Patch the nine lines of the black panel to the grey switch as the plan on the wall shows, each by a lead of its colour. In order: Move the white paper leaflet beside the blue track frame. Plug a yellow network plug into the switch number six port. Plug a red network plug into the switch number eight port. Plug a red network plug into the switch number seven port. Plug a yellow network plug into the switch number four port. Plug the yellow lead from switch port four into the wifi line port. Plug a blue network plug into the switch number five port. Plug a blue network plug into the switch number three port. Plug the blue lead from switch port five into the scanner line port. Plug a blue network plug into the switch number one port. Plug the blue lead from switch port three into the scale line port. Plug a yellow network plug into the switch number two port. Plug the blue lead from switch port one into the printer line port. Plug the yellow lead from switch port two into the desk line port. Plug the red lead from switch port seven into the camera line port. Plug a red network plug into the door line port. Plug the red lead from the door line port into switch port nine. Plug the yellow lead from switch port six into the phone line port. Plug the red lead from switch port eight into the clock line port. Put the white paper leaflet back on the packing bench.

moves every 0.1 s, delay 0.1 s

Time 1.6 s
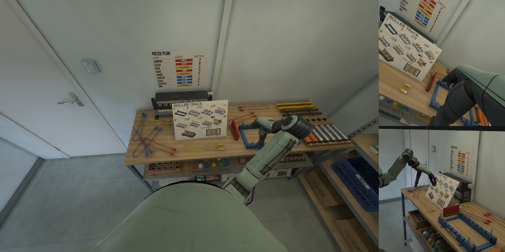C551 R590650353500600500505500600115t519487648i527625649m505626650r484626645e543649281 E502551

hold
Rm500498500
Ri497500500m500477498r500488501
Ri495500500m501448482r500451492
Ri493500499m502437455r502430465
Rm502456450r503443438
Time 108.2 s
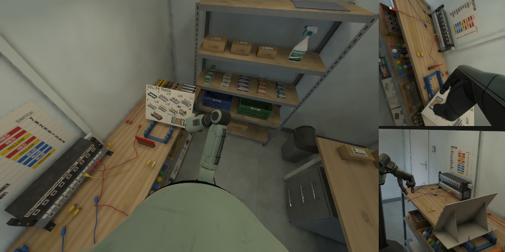C551 R504662374504586551400505500017t520531649i520581650m508552590r487548579e512659282 E502551

B500500559
B500500562
B500500565
B500500566
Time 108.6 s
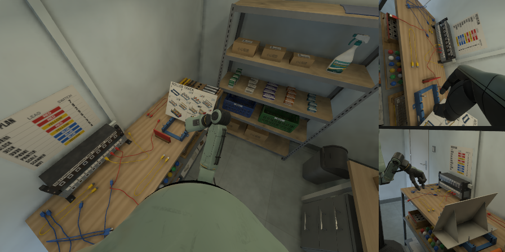C551 R504662374504586551400505500017t520531649i520581650m508552590r487548579e512659283 E502551

B500500567
B500500569
B500500570
B500500570
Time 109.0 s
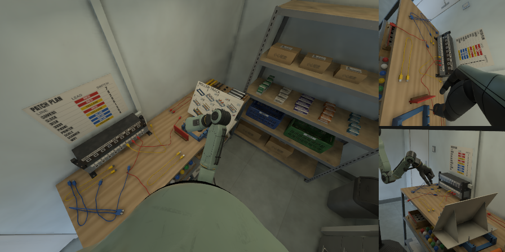C551 R504662374504586551400505500017t520531649i520581650m508552590r487548579e512659282 E502551

B500500570
B500500570
B500500569
B500500568
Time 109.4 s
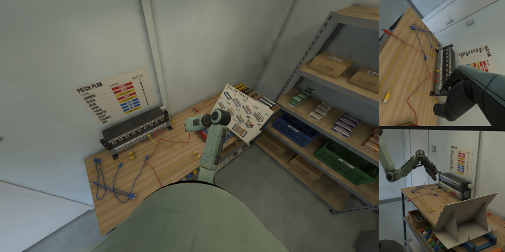C551 R504662374504586551400505500017t520531649i520581650m508552590r487548579e512659282 E502551

B500500567
B500500565
B500500563
B500500562
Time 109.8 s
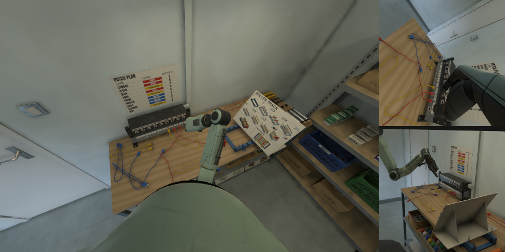C551 R504662374504586551400505500017t520531649i520581650m508552590r487548579e512659282 E502551

B500500559
B500500556
B500500554
B500500550
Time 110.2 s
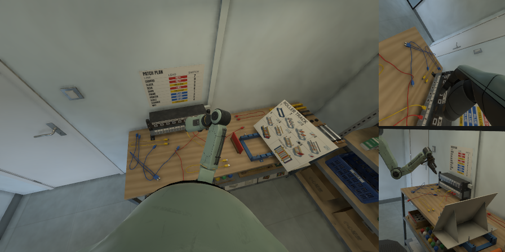C551 R504662374504586551400505500017t520531649i520581650m508552590r487548579e512659283 E502551

B500500546
B500500543
B500500539
B500500534
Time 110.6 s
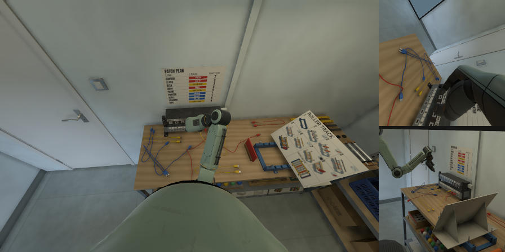C551 R504662374504586551400505500017t520531649i520581650m508552590r487548579e512659283 E502551

R501500500 B500500530
B500500526
B500500522
B500500517
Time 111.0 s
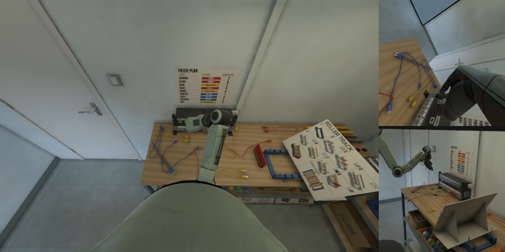C551 R505662374504586551400505500017t520531649i520581650m508552590r487548579e511659283 E502551

R501499500 B500500512
B500500507
hold
hold
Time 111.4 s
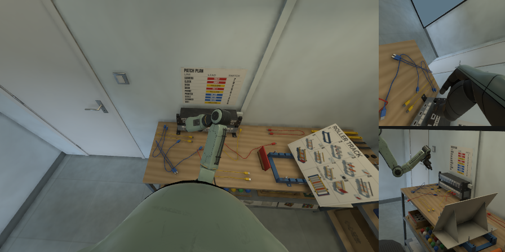C551 R505662374504586551400505500017t520531649i520581650m508552590r487548579e511658283 E502551

R500499500t500501500i500499500
R499494501500502500500t500503499i500497499
R497489503501504500500t501508498i501492498m500500498r500501499
R494496507503507499500t500502500i500498500m499500500r500500501
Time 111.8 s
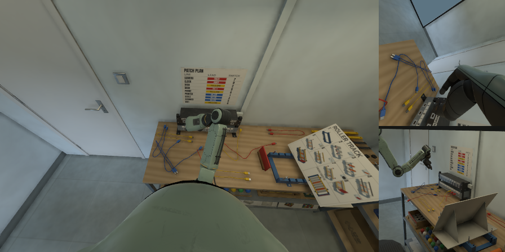C551 R505660374505586551400505502014t520533648i520579650m508552590r487548579e511658283 E502551

R492508510504511499500t500506499i501494499m500500498r500500499
R490519512504514499500t501512497i502489497m500500496r500500496
R489527513505516498500t499497501i499503501m500500501r500500501
R488531515505517498500t499492502r500500502
